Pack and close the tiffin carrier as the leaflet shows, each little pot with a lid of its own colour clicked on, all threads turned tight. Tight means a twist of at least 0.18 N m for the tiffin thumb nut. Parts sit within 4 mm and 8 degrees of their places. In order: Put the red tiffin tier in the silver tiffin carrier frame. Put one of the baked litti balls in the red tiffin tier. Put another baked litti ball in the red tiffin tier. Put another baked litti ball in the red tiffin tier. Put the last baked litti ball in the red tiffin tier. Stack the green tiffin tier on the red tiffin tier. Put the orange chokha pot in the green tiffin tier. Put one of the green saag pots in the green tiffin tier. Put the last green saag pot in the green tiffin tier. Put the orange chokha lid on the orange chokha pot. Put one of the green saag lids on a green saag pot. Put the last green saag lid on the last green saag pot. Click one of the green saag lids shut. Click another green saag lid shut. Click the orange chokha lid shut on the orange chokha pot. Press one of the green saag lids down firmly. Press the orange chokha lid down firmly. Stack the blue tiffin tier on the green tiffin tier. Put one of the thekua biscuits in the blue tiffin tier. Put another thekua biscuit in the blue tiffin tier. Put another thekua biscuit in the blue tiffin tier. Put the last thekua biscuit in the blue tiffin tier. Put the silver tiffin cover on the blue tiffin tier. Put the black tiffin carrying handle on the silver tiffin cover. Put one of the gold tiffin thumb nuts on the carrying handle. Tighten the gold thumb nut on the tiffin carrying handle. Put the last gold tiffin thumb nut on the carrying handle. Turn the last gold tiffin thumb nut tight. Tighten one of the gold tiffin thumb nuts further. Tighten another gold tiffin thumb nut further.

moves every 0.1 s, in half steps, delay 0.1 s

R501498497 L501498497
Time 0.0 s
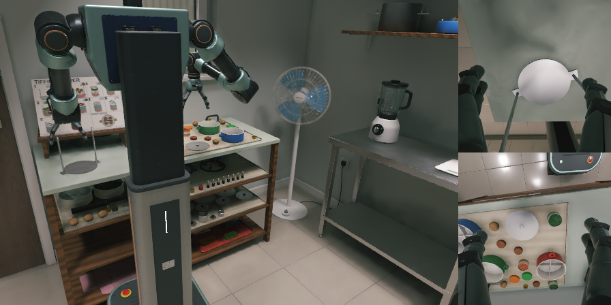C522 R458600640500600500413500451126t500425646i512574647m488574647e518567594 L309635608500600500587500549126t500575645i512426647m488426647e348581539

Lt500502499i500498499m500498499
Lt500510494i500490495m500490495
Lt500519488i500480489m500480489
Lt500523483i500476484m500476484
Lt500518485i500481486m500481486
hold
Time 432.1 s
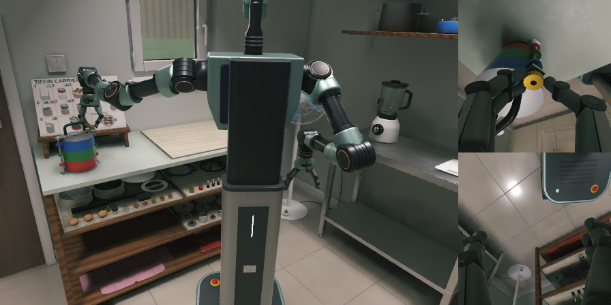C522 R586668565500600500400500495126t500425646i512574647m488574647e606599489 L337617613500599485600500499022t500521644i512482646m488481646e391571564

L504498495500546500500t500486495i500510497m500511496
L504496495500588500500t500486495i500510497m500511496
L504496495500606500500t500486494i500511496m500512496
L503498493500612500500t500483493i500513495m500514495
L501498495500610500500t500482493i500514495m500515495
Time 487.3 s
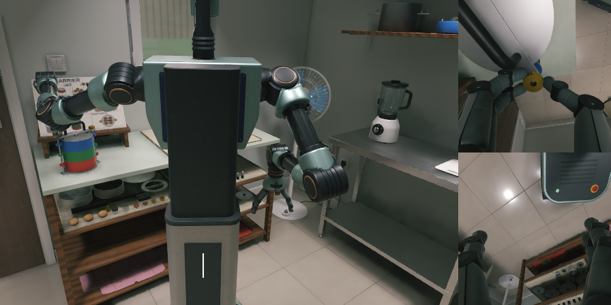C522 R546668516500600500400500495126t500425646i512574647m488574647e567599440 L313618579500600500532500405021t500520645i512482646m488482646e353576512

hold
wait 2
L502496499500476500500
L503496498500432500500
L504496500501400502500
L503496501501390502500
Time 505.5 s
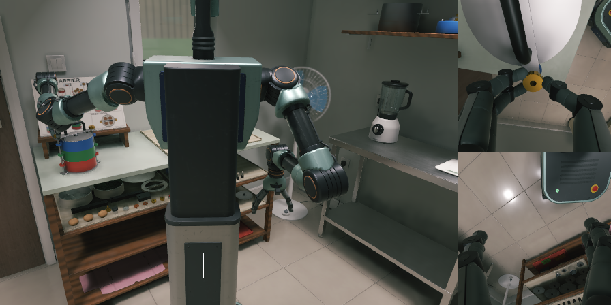C522 R546668516500600500400500495126t500425646i512574647m488574647e567599440 L313619579500600500558500418017t500517645i512483646m488483646e353577513

L502498499500522500500t500492497i500506498m500506498
Lt500493497i500505498m500505498
Lt500494498i500504499
Lm500504499
Lt500493498m500505499
Lt500492497i500505498
Lm500506498
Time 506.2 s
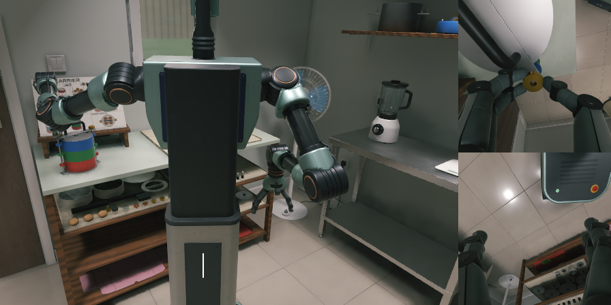C522 R546668516500600500400500495126t500425646i512574647m488574647e567599440 L312619579500600500531500405018t500518645i512483646m488483646e353576513

Lm500505498
Lt500493498i500504499
hold
Lt500492497i500505498m500506498
hold
Lt500496499i500503499m500503499
Lt500501500i500500501m500500501
Lt500502500i500498500m500498500
Lt500503500i500497500m500497500
hold
Lt500501500
L502496499
hold
L503496498501474502500
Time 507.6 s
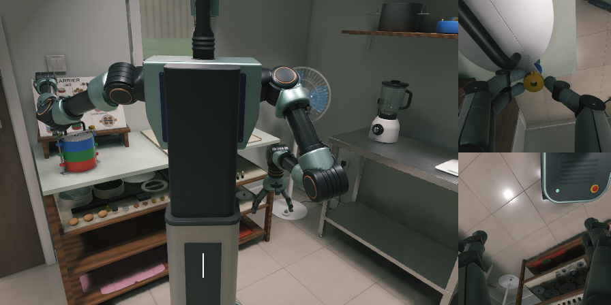C522 R546668516500600500400500495126t500425646i512574647m488574647e567599440 L312618579500600500531500405025t500521645i512480646m488480647e353576513

L503496498501430502500
L503496498500400500500
L504496500500392500500t500501500
L503498501500388500500
L503498501500388500500
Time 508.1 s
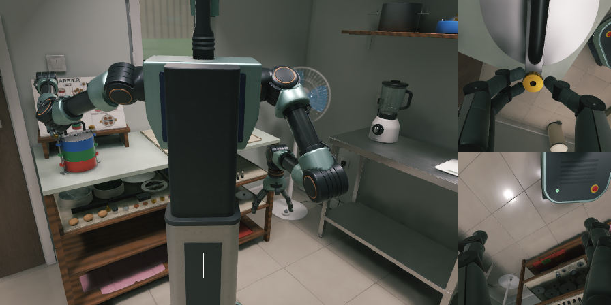C522 R546668516500600500400500495126t500425646i512574647m488574647e567599440 L313618579500600500588500453025t500522645i512479646m488480647e353577512

L502498499500390500500
L502496499500390500500
L503496501500412500500
L503498501501456502500
hold
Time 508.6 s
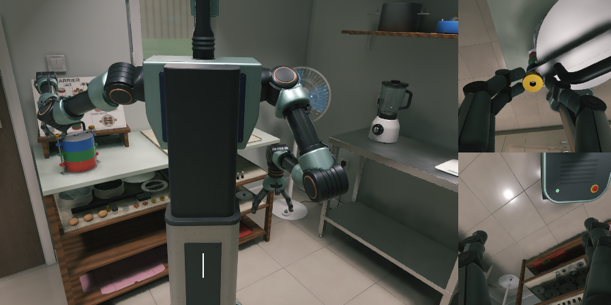C522 R546668516500600500400500495126t500425646i512574647m488574647e567599440 L313618580500600500592500540026t500522646i512479646m488479647e353577514

hold
L501496497500500500500t500496500i500503500m500504500
L500496496500504500500t500496499i500502500m500503499
L502496496500544500500t500486495i500510497m500511496
L502498496500588500500t500483493i500512496m500514495
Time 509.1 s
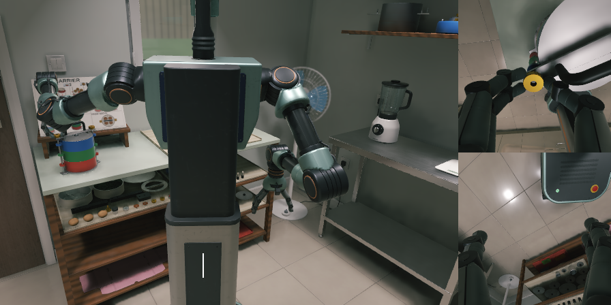C522 R546668516500600500400500495126t500425646i512574647m488574647e567599440 L313618579500600500596500529019t500518645i512482646m488482646e353577513

L502496496500608500500t500487495i500510497m500511497
L501496495500612500500t500487495m500511497
L500496496500610500500t500486494i500510496m500512496
L500496496500610500500t500485493i500511496
L500496496500612500500t500484494m500512496
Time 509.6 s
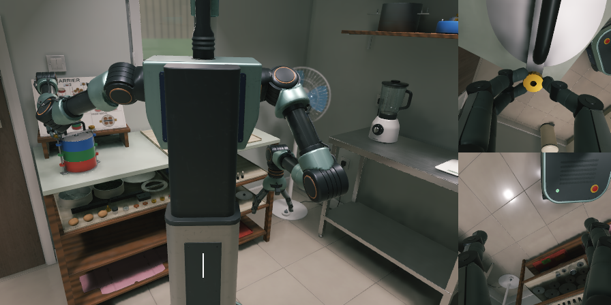C522 R546668516500600500400500495126t500425646i512574647m488574647e567599440 L313619579500600500575500434017t500518644i512483645m488483646e353577512

L501496497500604500500t500485494
L501496497500566500500
Lt500488496i500508498m500510497
L501496497500504500500t500491497i500506499m500507498
hold
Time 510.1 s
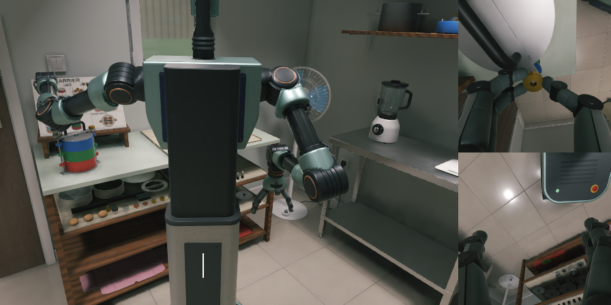C522 R546668516500600500400500495126t500425646i512574647m488574647e567599440 L313618579500600500533500406018t500518645i512483646m488483646e353577512

Lt500492497i500506498
Lt500494498i500504498m500505498
Lt500498499i500502499m500502499
Lt500501500i500499500m500499500
Lt500502500i500498500m500498500
Li500498500m500498500
Lt500501500
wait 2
L502496499500492500500
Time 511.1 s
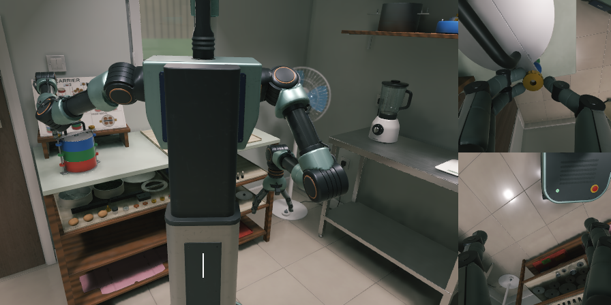C522 R546668516500600500400500495126t500425646i512574647m488574647e567599440 L312618579500600500533500406023t500521645i512480646m488480646e353576512

L502496499500454500500
L504498500500412500500
L504498500501392502500m500499500
L504496500501390502500
L503496501500390500500i500499500
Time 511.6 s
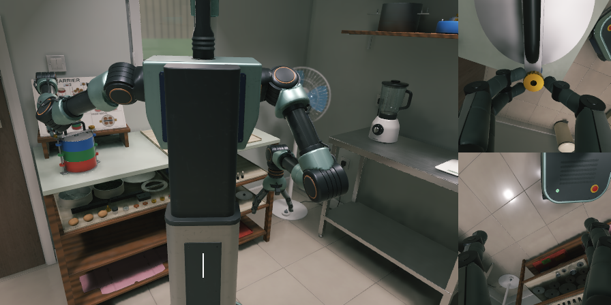C522 R546668516500600500400500495126t500425646i512574647m488574647e567599440 L313618579500600500584500445024t500521645i512480646m488480646e353577512

L503498501500390500500
L503498501500386500500
L502498499500394500500
L502496499500436500500
Lt500501500
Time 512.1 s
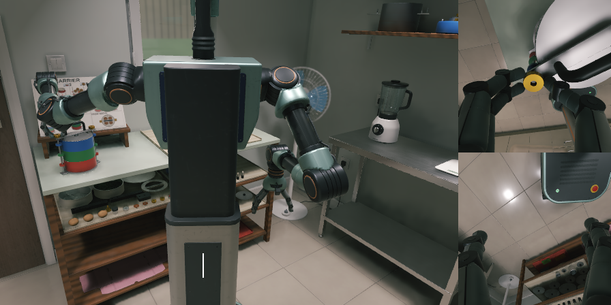C522 R546668516500600500400500495126t500425646i512574647m488574647e567599440 L313618579500600500592500539024t500521645i512479646m488479646e353577513

hold
hold
L503498498
L503500498501510502500t500491497i500506498m500507498
L502498496501548502500t500498500i500502500m500503500
L502498496500590500500t500493498i500505499m500506499
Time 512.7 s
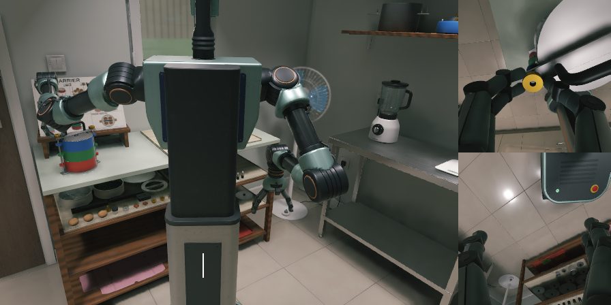C522 R546668516500600500400500495126t500425646i512574647m488574647e567599440 L313619579500600500594500535020t500518644i512481645m488481646e353577513

L502496496500606500500t500483493i500513495m500513495
L501496497500610500500t500474487i500521492m500520492
L501496497500612500500t500478489i500518493m500518492
L500496496500612500500t500478490i500517494m500517493
L500496496500612500500t500480491i500515495m500516494
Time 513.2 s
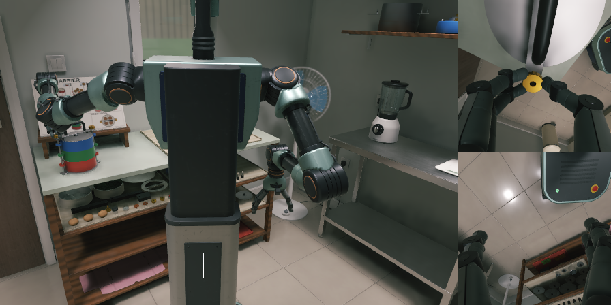C522 R546668516500600500400500495126t500425646i512574647m488574647e567599440 L313619579500600500580500441016t500517644i512484645m488483645e353577512

L501496497500604500500t500481491i500514495m500515494
L501496497500566500500t500482492i500513495m500514495
L501496497500524500500
L502496499500504500500t500483493i500512496m500513496
hold
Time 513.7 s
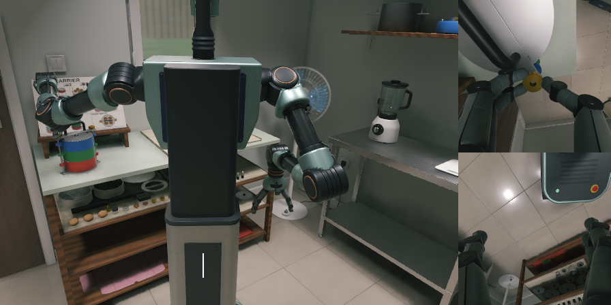C522 R546668516500600500400500495126t500425646i512574647m488574647e567599440 L313619579500600500532500405017t500517644i512483646m488483646e353577512

Lt500488495i500509497m500510497
Lt500496499i500503499m500503499
Lt500501500i500499500m500499500
Lt500501500i500499500m500498500
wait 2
Lt500499499
hold
L501498497500494500500m500501499
L502496499500464500500
L502496499500432500500
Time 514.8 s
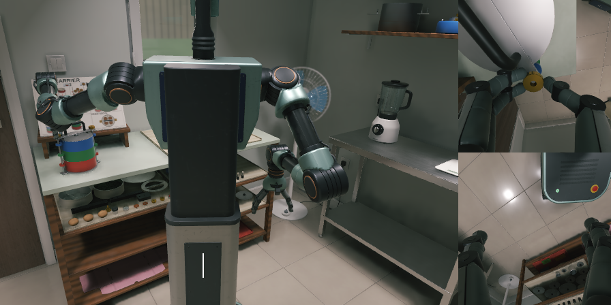C522 R546668516500600500400500495126t500425646i512574647m488574647e567599440 L313619579500600500534500406021t500520644i512482646m488481646e353577512

L503496498500418500500i500500499
L503498498500416500500t500498500
L502498499501416502500
L503496501501422502500t500498499i500501500
L502496499500452500500
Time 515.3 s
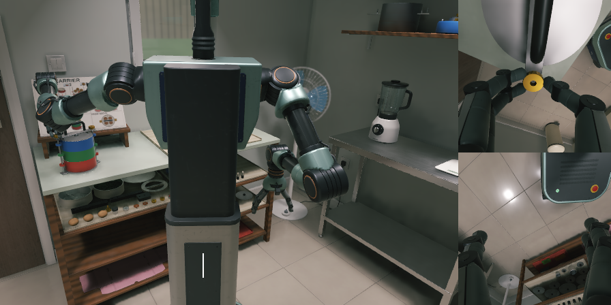C522 R546668516500600500400500495126t500425646i512574647m488574647e567599440 L313619579500600500588500452021t500519644i512481645m488481645e353577512

L502498499500482500500
hold
hold
L502496499t500497500i500502500m500502500
L503496501t500484494i500512496m500512496
Lt500472486i500522491m500522491
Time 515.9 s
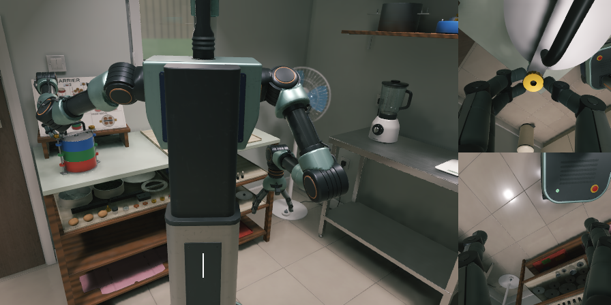C522 R546668516500600500400500495126t500425646i512574647m488574647e567599440 L313619579500600500596500473021t500519644i512482646m488482646e353577512

L502496499500506500500t500470483i500523489m500524489
L502496499500538500500t500472485i500521491m500522491
L501496497500570500500t500475487i500519493m500520492
L501496497500586500500t500476488i500517493
L501496497500582500500t500477489i500516494m500519493
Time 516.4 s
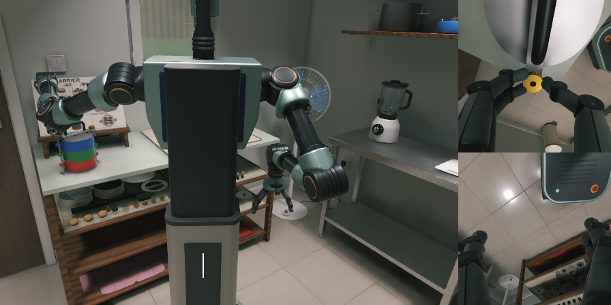C522 R546668516500600500400500495126t500425646i512574647m488574647e567599440 L313619579500600500576500435016t500517644i512485645m488483645e353577513

L501496497500554500500t500478490i500515494m500518493
Lt500479491m500517494
L502496499t500480491i500514495m500516494
Lt500481491i500513495m500515494
Lt500485494i500510496m500511496
Lt500495498i500503499m500504499
Lt500501500i500499500m500499500
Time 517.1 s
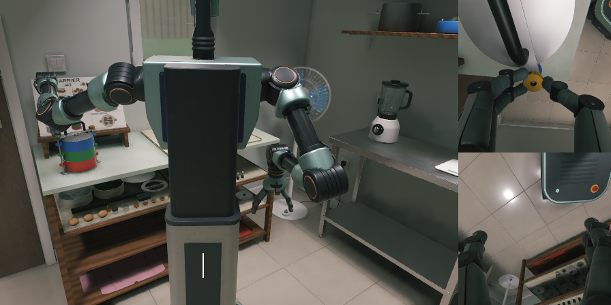C522 R546668516500600500400500495126t500425646i512574647m488574647e567599440 L313618579500600500559500419020t500520644i512483646m488482646e353577512

Lt500502500i500498500m500498500
Lt500502500i500498500m500498500
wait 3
L503498498500496500500
L503496498500466500500
L503496498500436500500t500499500
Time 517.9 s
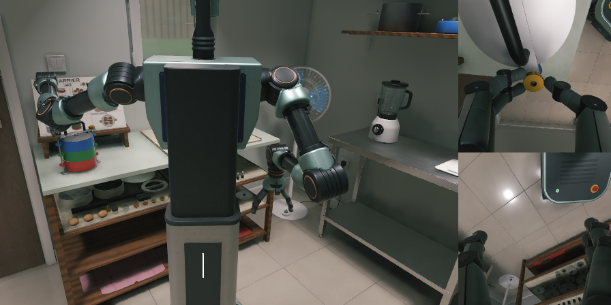C522 R546668516500600500400500495126t500425646i512574647m488574647e567599440 L313618579500600500567500426023t500521644i512481646m488480646e353577513

L502496499500422500500
L502498499500424500500
L502498499501454502500
L503498498501484502500
L503496498
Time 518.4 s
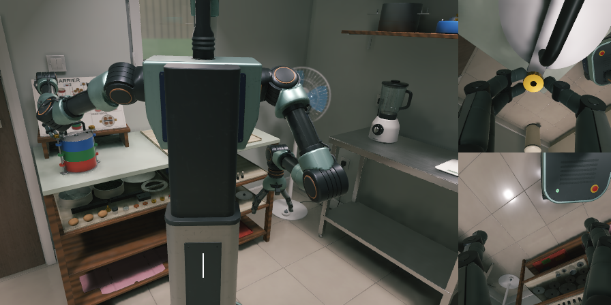C522 R546668516500600500400500495126t500425646i512574647m488574647e567599440 L313619579500600500594500467023t500521644i512481646m488480646e353577513

hold
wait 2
L502498499500502500500t500498501i500503501m500504501
Lm500499501
L502496496t500497501i500503501
Lt500495498i500504498m500505498
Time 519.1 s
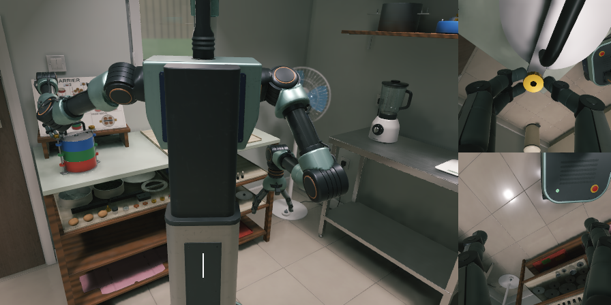C522 R546668516500600500400500495126t500425646i512574647m488574647e567599440 L313619579500600500594500466021t500520645i512482647m488481647e353577513

Lt500483492i500514494m500516494
Lt500480491i500517493m500518494
Lt500479490i500518493m500518493
L501496497500504500500t500478489i500518493m500519493
L501496497500518500500m500518493
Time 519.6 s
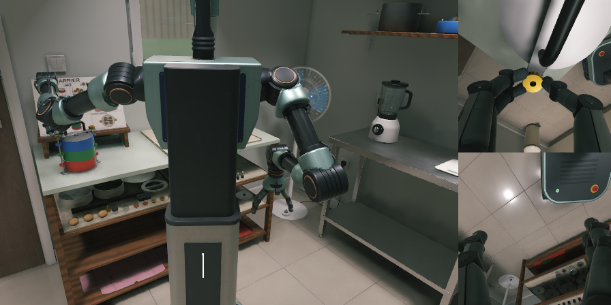C522 R546668516500600500400500495126t500425646i512574647m488574647e567599440 L313619579500600500594500466017t500517645i512484646m488483646e353577513

L502496496500536500500t500476487i500518492m500519492
L502496496500548500500t500473485i500521490m500522490
L501496497502552499500t500472484i500522490m500523490
L501496497502546499500
L501496497501538502500t500470483i500523489m500525489
